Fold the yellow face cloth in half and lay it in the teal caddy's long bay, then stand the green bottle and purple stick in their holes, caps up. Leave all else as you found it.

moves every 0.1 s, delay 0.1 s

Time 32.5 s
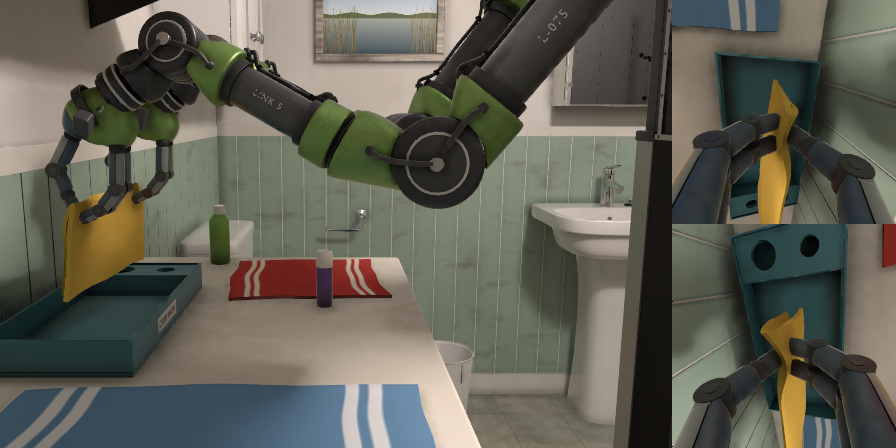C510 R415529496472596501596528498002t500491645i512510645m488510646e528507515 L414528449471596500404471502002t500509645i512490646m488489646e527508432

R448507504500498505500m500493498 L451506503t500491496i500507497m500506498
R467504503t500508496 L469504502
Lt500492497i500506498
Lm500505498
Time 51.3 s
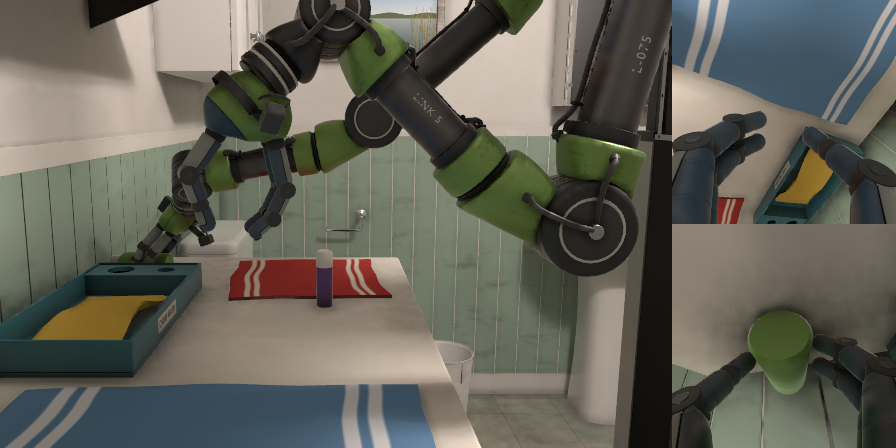C510 R407571561443581514477500403045t500469646i512531647m488531647e518500533 L473526414483599500407484466033t500526646i512476647m488476647e566527420

Rt500505500i500494500m500495500
Rt500505500i500495500m500495500
Rt500510497i500492498m500491498
Rt500520493i500485495m500483495
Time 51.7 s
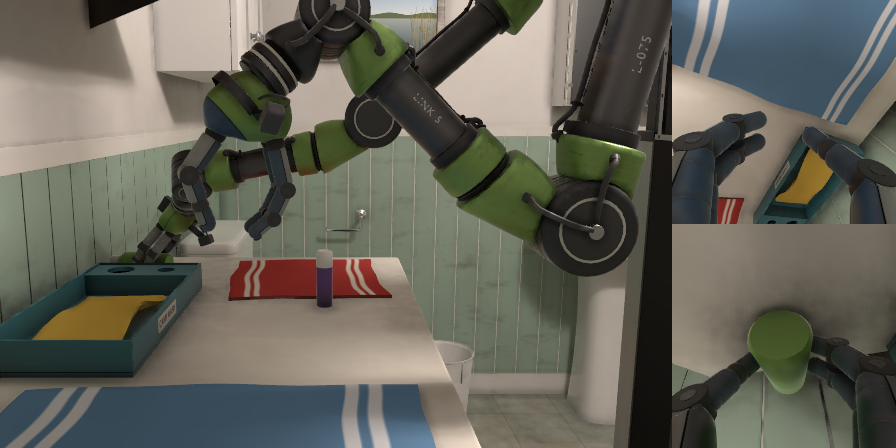C510 R407571561443581514477500403038t500472646i512527647m488528647e518500533 L473526414483599500407484466033t500526646i512476647m488476647e566527420

Rt500525490i500481494m500479493
Rt500522492i500483495m500481494
Rt500522492i500482495m500480494
Rt500521493
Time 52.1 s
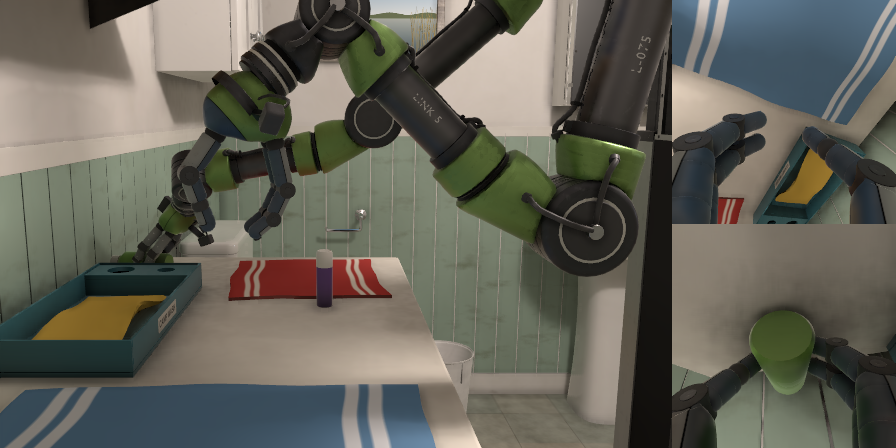C510 R407571561443581514477500403036t500474644i512526646m488527647e518500533 L473526414483599500407484466033t500526646i512476647m488476647e566527420

Ri500483495
Rt500520493m500481494
hold
hold
Ri500484495
hold
hold
R502498501
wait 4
R506489499
R511479499500499500500
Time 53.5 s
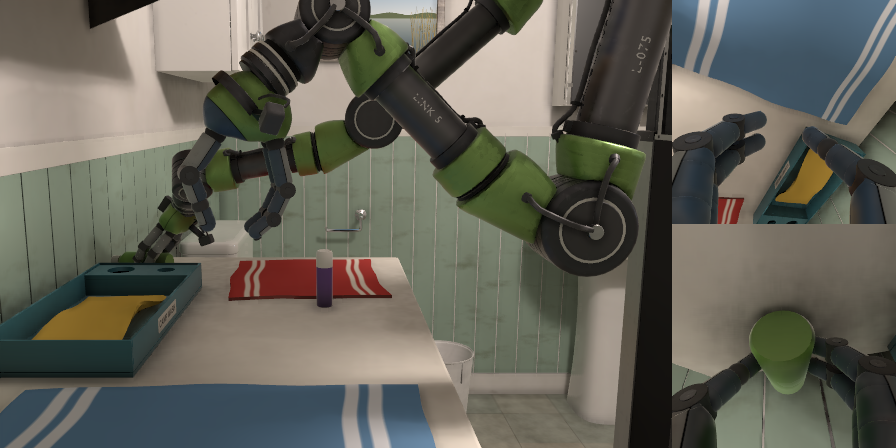C510 R408571561443581514477500403036t500474644i512526646m488527647e518500533 L473526414483599500407484466033t500526646i512476647m488476647e566527420

R519467496500497500500
R527460493500494500500
R534459486500492500500
R538462479500490501500
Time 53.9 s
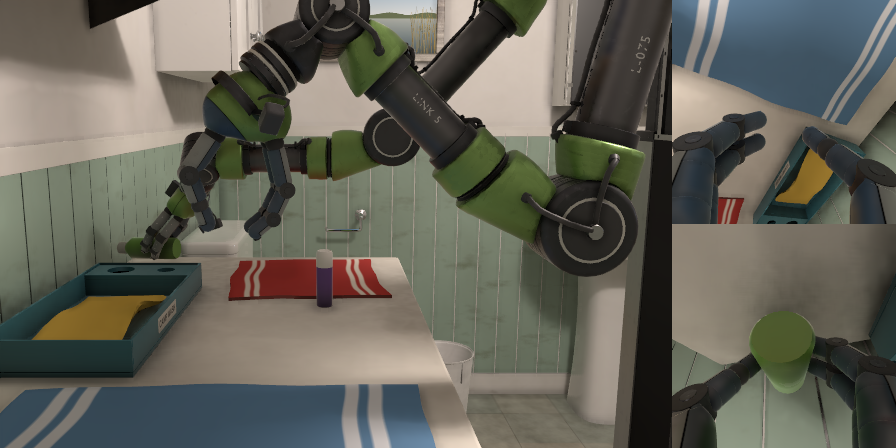C510 R414560560443581511482500402036t500474644i512526646m488527647e530510532 L473526414483599500407484466033t500526646i512476647m488476647e566527420

R536472475500485501500
R531483473500480500500
R530491469500476500500
R531496464500474500500
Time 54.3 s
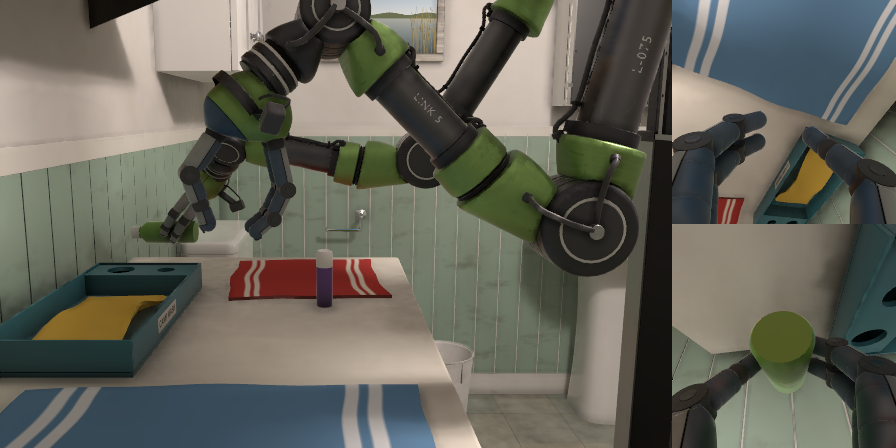C510 R424553551442581500500500400036t500474644i512526646m488527647e543519531 L473526414483599500407484466033t500526646i512476647m488476647e566527420

R534498459500474501500
R535499457500474501500
R536499455500474500500
R535499455500473500500
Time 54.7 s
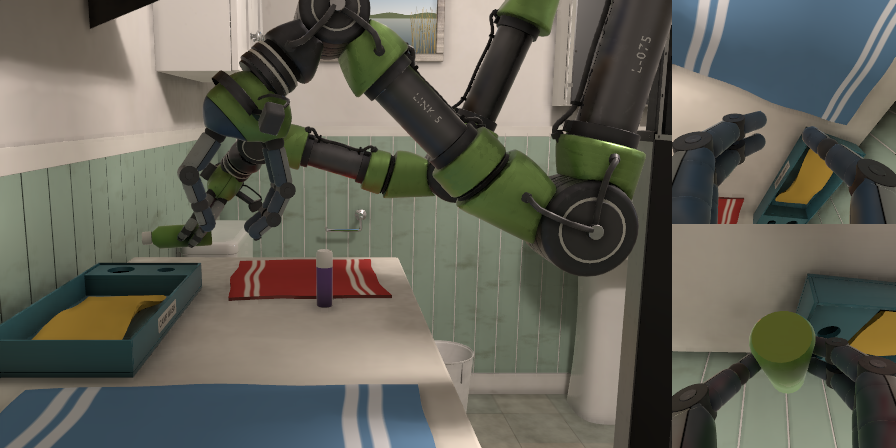C510 R435553538444581484528500404036t500474644i512526646m488527647e556524530 L473526414483599500407484466033t500526646i512476647m488476647e566527420

R535499455500473500500
R535499455499473500500t500519494
R535499455499474500500
R535499456499474500500
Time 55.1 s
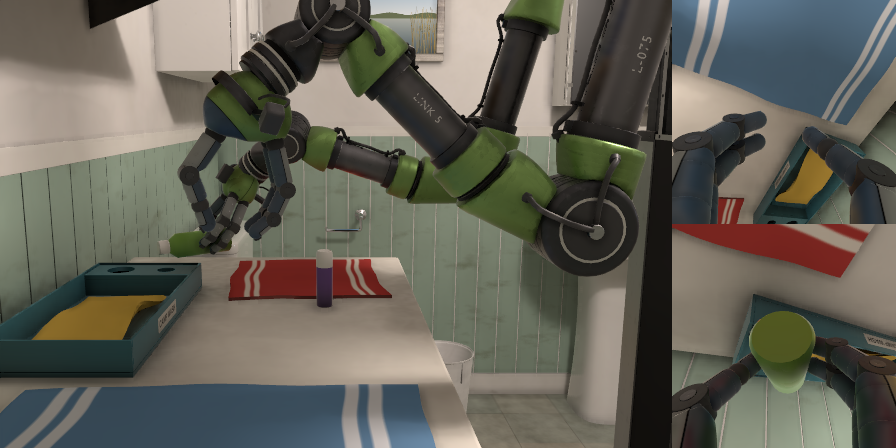C510 R445553523451581469554500416036t500474645i512526646m488527647e567527529 L473526414483599500407484466033t500526646i512476647m488476647e566527420

R533500459500474501500
R531502461500474501500
R529506463500476501500
R529511464499479500500
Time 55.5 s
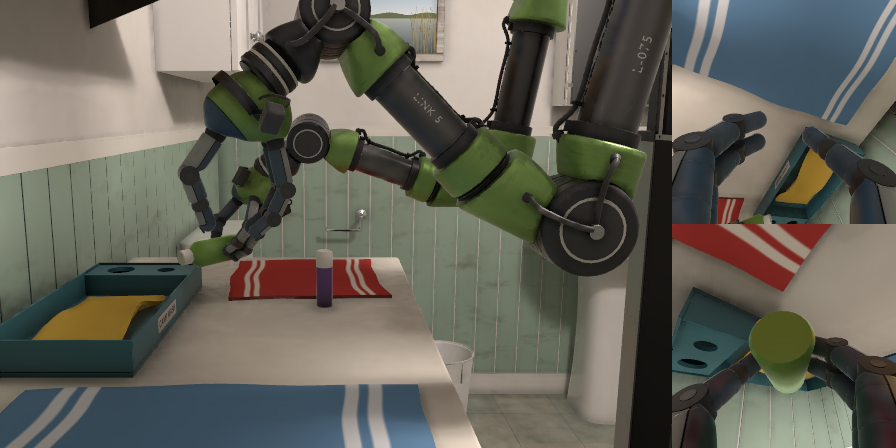C510 R455554510461581457575501434036t500474645i512526646m488527647e574528529 L473526414483599500407484466033t500526646i512476647m488476647e566527420

R530521465499483500500
R529529467499485500500
R525533473500489500500
R519530480500492500500
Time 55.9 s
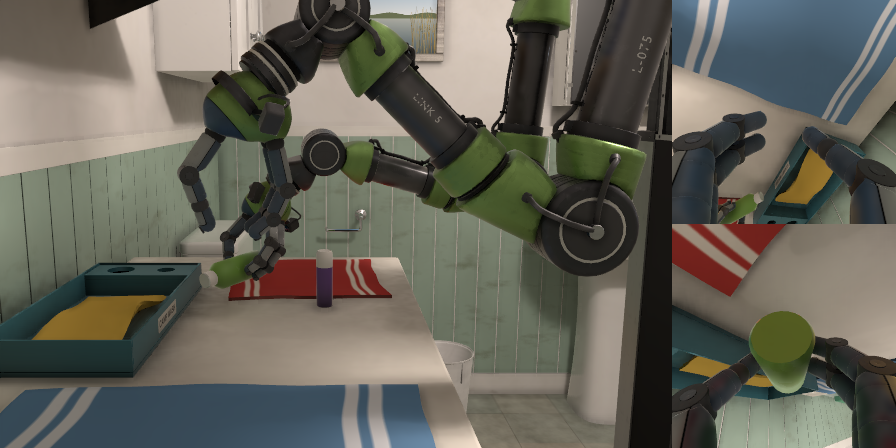C510 R464562499469581451585501448036t500474645i512526646m488527647e581529529 L473526414483599500407484466033t500526646i512476647m488476647e566527420

R512527489500495500500
R506523495
R503516499
hold
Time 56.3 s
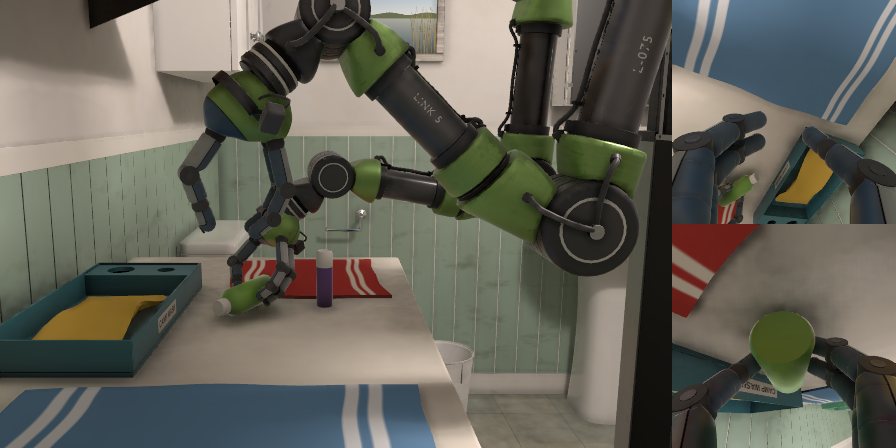C510 R466570496471581449587501451036t500474645i512526646m488527647e583529530 L473526414483599500407484466033t500526646i512476647m488476647e566527420

R501503500
hold
hold
hold
